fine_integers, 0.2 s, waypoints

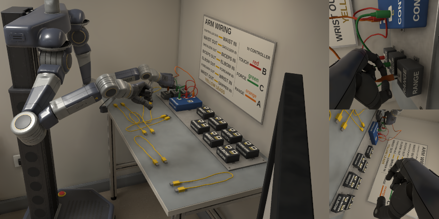R 460 -237 1053, 85 0 -53, 0 100 0, 23, tips 16 20 106, 16 74 107, 7 43 74, -10 40 66, -22 39 60. L 559 414 867, 16 75 -64, -98 17 -5, 2, tips 18 -34 107, 21 -55 109, 7 -45 63, -10 -43 55, -23 -42 51. Base. Camera 442 -1502 1637, 4 90 -43, 100 -3 3
46026,-23727,105276,18,21289,46,2323,1642,2033,10636,1640,7385,10749,660,4328,7431,-1014,3999,6585,-2176,3874,5989,55902,41369,86679,-15468,17860,6607,158,1788,-3366,10698,2122,-5499,10904,667,-4550,6265,-993,-4318,5493,-2252,-4228,5082,0,0,0

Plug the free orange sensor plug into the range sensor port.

46036,-23784,105258,24,21289,57,2287,1640,1995,10723,1651,7468,10725,661,4337,7373,-1020,3999,6585,-2153,3876,6002,55885,41228,86136,-15424,17891,6742,34,1902,-4296,10170,2080,-4487,10275,669,-4548,6273,-1003,-4420,5475,-2217,-4225,5105,3,0,3
